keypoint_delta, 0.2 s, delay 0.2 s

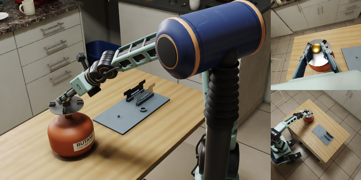R -279 653 1075, -64 64 42, 55 0 83, 40. Base. Camera 894, -2 51 86, 100 4 0

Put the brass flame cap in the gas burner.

R500504500505499508495499493 B500500500
